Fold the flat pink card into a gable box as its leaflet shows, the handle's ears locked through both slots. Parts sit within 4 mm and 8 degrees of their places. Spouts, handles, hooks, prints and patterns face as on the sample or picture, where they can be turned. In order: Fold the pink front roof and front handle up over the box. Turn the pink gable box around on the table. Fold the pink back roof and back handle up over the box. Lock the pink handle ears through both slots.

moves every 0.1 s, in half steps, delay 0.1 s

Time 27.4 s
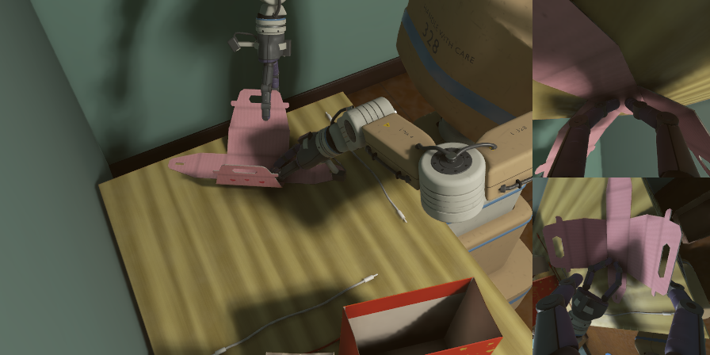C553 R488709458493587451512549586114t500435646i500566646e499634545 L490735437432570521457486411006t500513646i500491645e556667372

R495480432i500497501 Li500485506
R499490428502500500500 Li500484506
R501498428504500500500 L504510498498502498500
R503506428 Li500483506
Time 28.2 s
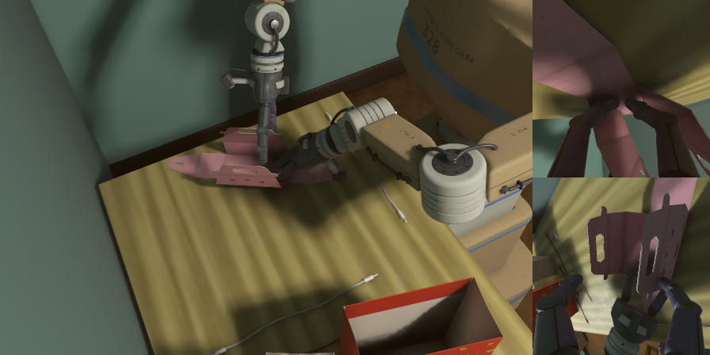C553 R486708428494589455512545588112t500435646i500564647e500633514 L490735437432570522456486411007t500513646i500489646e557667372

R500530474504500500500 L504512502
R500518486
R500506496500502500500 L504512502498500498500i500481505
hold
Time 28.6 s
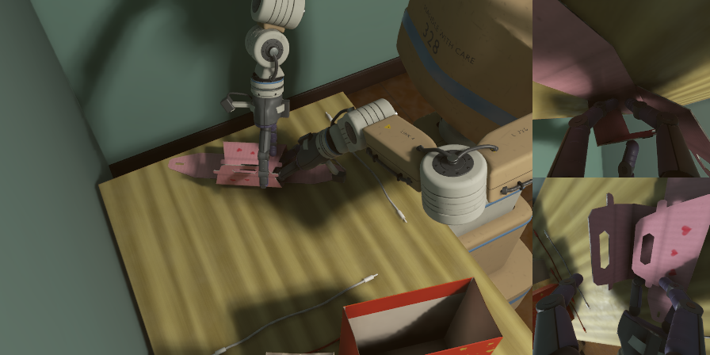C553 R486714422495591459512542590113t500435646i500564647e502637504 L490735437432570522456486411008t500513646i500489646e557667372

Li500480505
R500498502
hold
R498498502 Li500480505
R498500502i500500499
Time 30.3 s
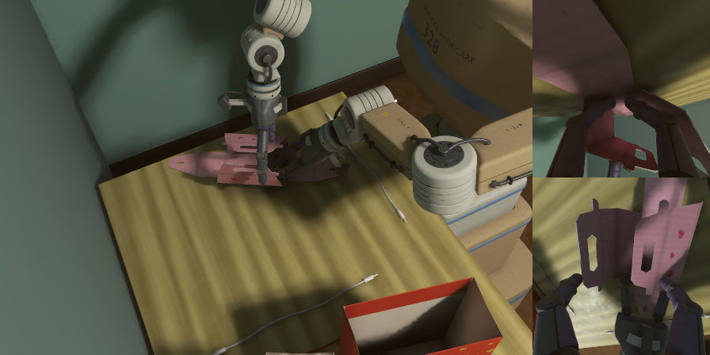C553 R486713428497598481513519597114t500435646i500565646e510633492 L490735437429570511471486405012t500513646i500484647e554668378

R505486542522500496500i500499500 L508514502496482498500i500483505
R503488542516500498500 L506514502496486496500i500485505
R503492536512500500500 L504512502496488496500i500486505
R504494524 L504498502i500486505
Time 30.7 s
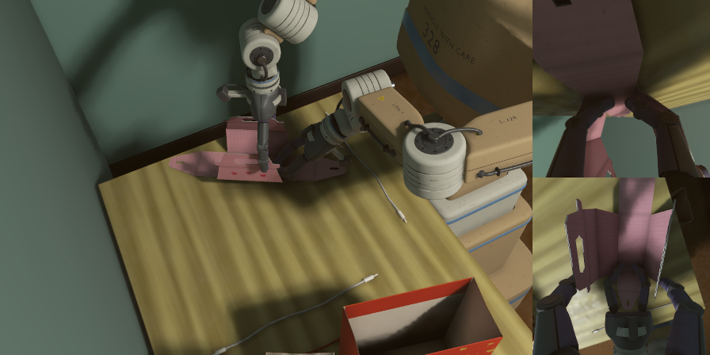C553 R487711436500600497513503599114t500435646i500565646e515631487 L491735437428570502484486402013t500513646i500483647e552669385

L506482500i500487504
L520478502i500490503
L536482503500504500500i500501500e502482498
L542494501500512500500i500512496e504486474
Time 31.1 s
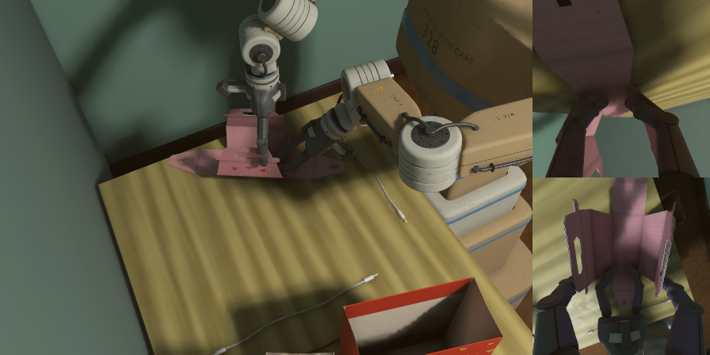C553 R486710439500600500513500599114t500435646i500565646e515630488 L492732437429571499487485402024t500513646i500472651e551668387

L536506499500520500500i500514495e513498460
L520514498500520500500
L508516498500516500500i500505498
L504516500
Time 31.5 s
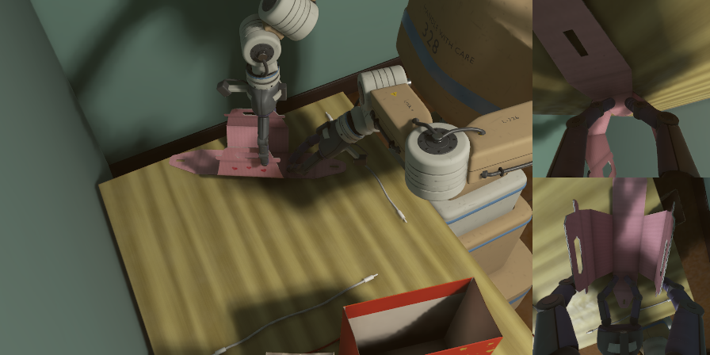C553 R487710439499600500513500599114t500435646i500565646e515630488 L499733437430571507476486404012t500513646i500485647e553667381

L504514500
L504510500
hold
Li500495503
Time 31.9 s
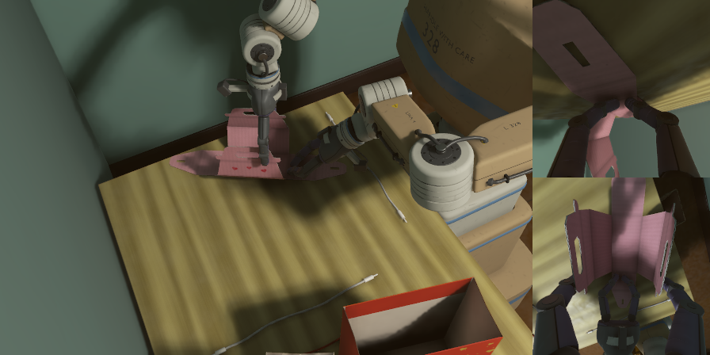C553 R487710439499600500513500599114t500435646i500565646e515630488 L499735437429570510473486405006t500513646i500491644e554669379

hold
Li500494504
Li500493504
Li500492504
R504498502 Li500491504
Li500490504
Li500490505
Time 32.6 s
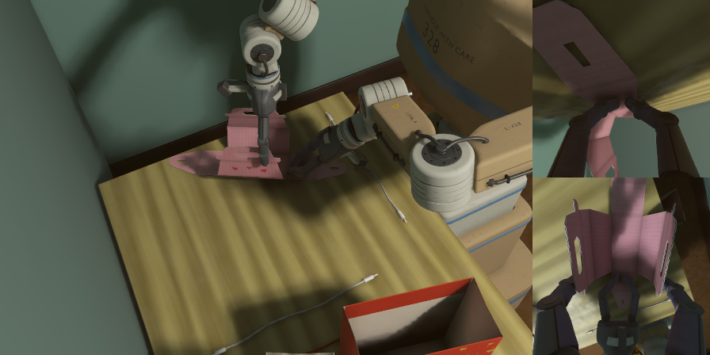C553 R487710439499600500513500599114t500435646i500565646e515630488 L499735437429570510472486405006t500513646i500491645e554669378

Li500489505
Li500488505
R502498506
R502496518 Li500487505
R500494520500498498500 Li500486505
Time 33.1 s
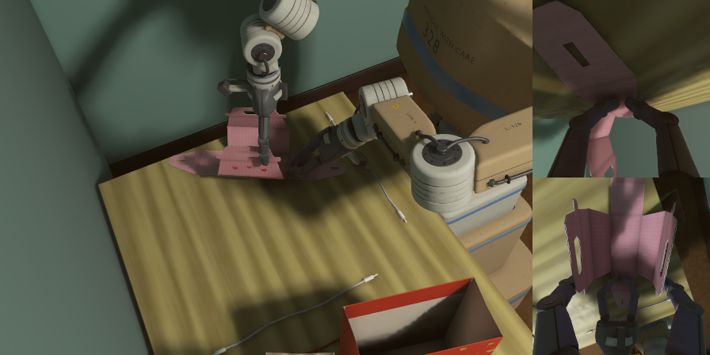C553 R487710439499600500513500599114t500435646i500565646e515630488 L499735437429570510472486405006t500513646i500490645e554669378

hold
R502498504 Li500485505
hold
Li500484505
Rt500509501i500482501 Li500484506
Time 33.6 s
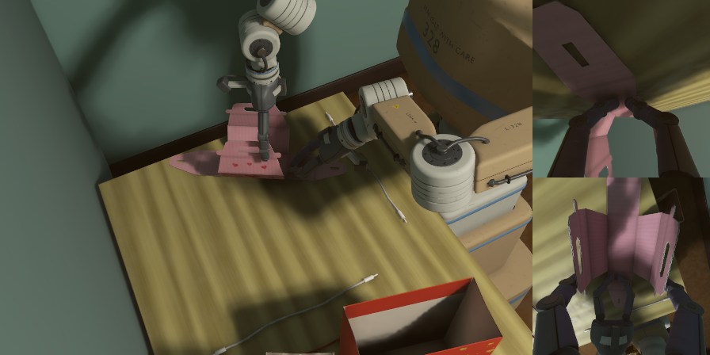C553 R487710441500600500512500599114t500435646i500565646e513629491 L499735437429570510473486405007t500513646i500490645e554669378

Rt500522504i500467502 Li500483506
Rt500522504i500469502
Rt500522502i500473500 Li500482506
Rt500522500i500475499
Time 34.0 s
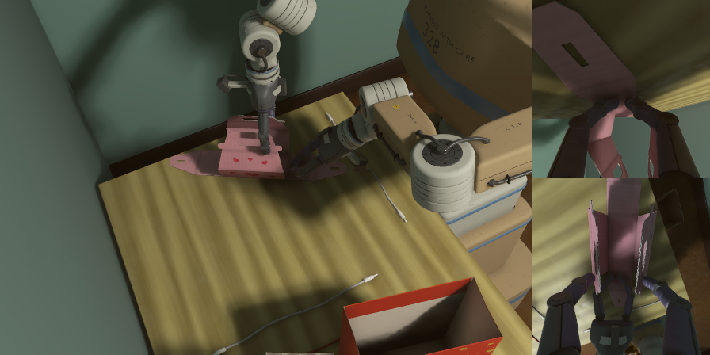C553 R487710441500600500512500599071t500452650i500540648e513629491 L499735437429570510473486405007t500513646i500489646e554669378

Rt500522498i500476497 Li500481506
Rt500522496i500478496
Rt500523494i500480495
Rt500523491i500476492 Li500480505
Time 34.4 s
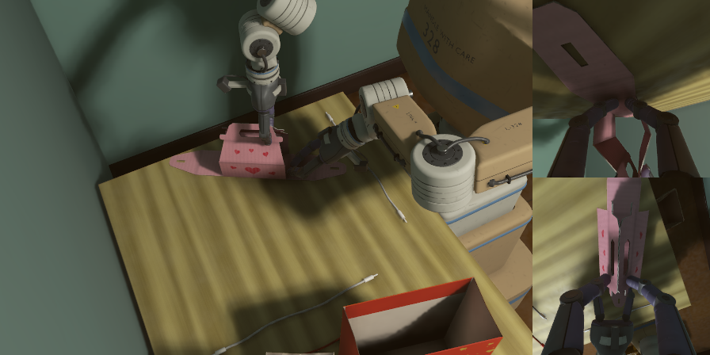C553 R487710441500600500512500599017t500479648i500513647e513629491 L499735437429570510473486405008t500513646i500489646e554669378

Rt500523489i500476490
Rt500522488i500476488 L502510502
Ri500478487 Li500481505
Rt500518492i500479486
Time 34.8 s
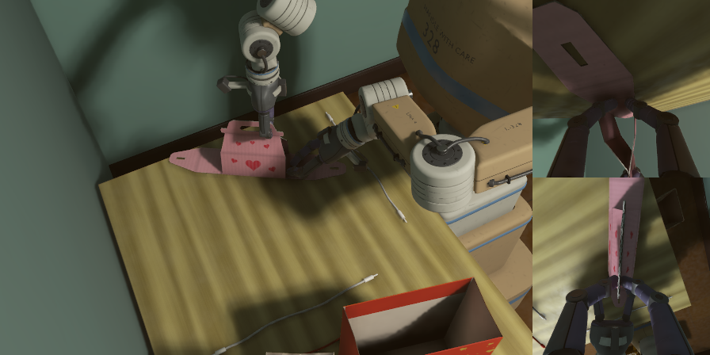C553 R487710441500600500512500599000t500491644i500505645e513629491 L499735437429570510473486405010t500513646i500487646e554669378

hold
hold
R500494504
hold
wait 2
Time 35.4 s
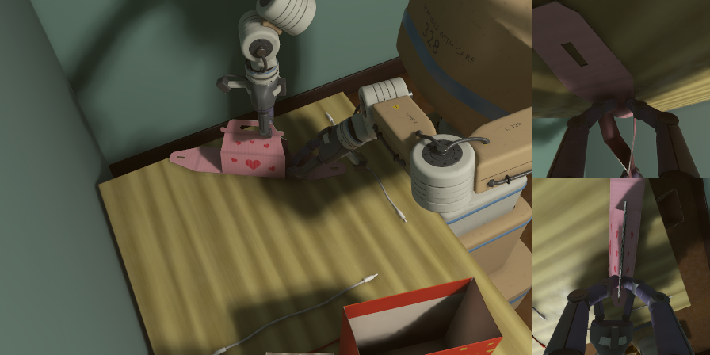C553 R487710442500600500512500599000t500491645i500505645e513629491 L499735437429570510473486405010t500513646i500486646e554669378

L514490500i500482505
R502492504500502500500 L526470498
R498482504500508502500 L548458491504504502500
R496476504500516500500 L568456481510508504500i500505499e519470450
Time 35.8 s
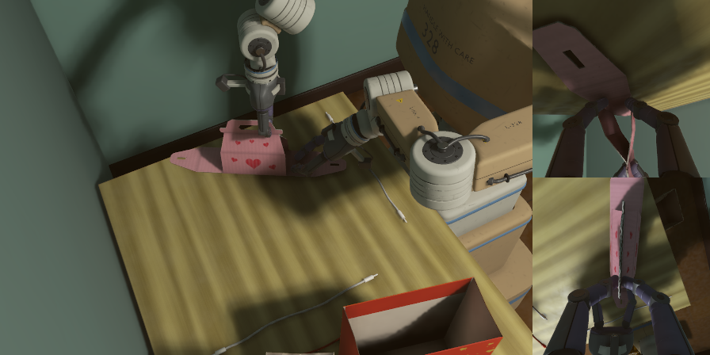C553 R486709442500600500514500599000t500492645i500505645e513629491 L502731436430570511472486405026t500513646i500471651e554667378

R494478502500524500500 L577468467512514504500i500514496e539484421
R492484504500528500500 L575482457514518502500i500516496e568512387
R490490504500530500500 L571492449516518500500i500511497e602548366
R490492504500530500500 L563502443514518500500e634572364
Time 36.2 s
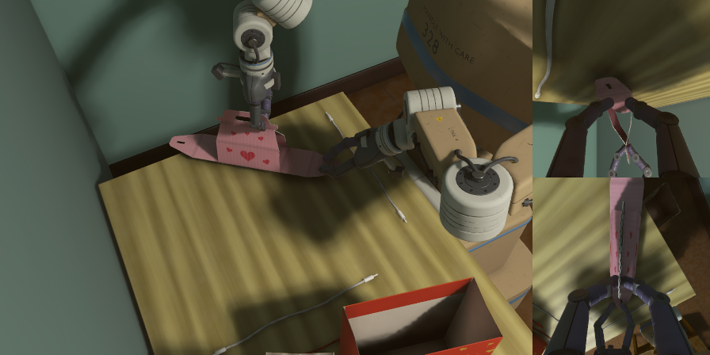C553 R484705442500600500528500596000t500492645i500505645e514628490 L516726430429567522464493407015t500513646i500482648e562664362

R492490506500526500500 L537524451510518502500e644592392
R494488506500520500500 L509544462506518502500e621584436
R496482506500514500500 L496540476502512502500
R498478506 L494524488502506502500
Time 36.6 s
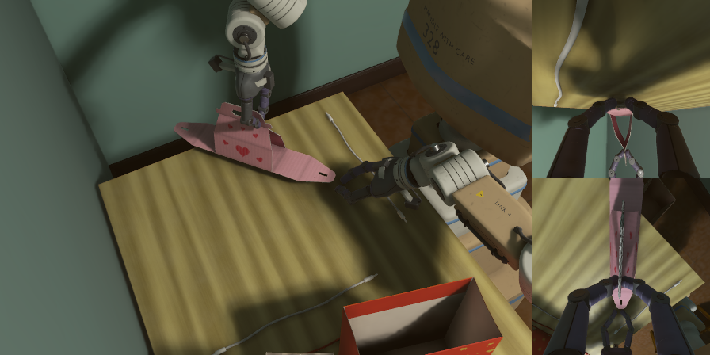C553 R482703442500600500546500589000t500492645i500505645e515629489 L524731420433565536452500412010t500513646i500487647e587680341

R502484506500502500500 L496508498500504502500
hold
L500498502500500500500
hold
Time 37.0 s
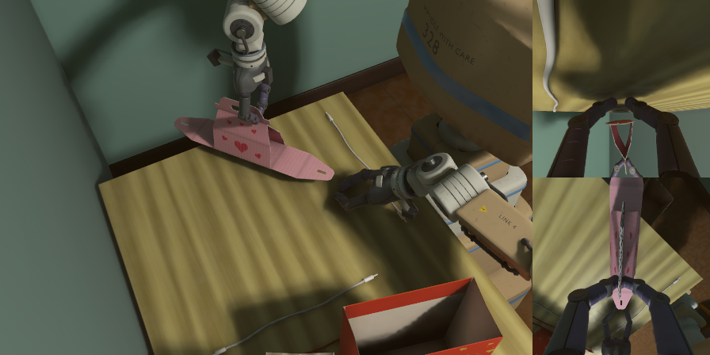C553 R482701443500600500549500587000t500492645i500505645e516628488 L523735419434564539449499414010t500513646i500487647e592684340

L502498502
hold
L502498504
R504502506
L500498504
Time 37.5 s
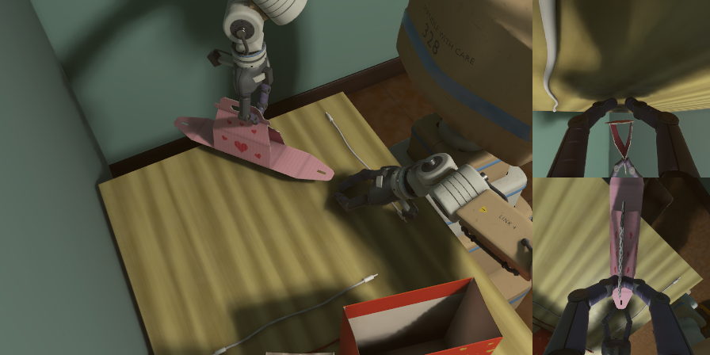C553 R482701443500600500549500587000t500492645i500505645e516628488 L523735419434564539449500414010t500513646i500487647e592684340

L500498504
hold
L502498502
L496498508
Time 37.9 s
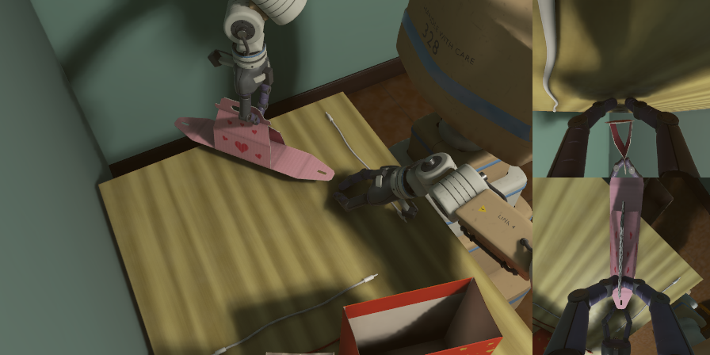C553 R482701443500600500549500587000t500492645i500505645e516628488 L523735419434564539449500414010t500513646i500487647e592684340

L486498518500498500500
R502508506 L476496526
R504524508498500502500 L470496530500498500500
R506536510 L472496530500498500500
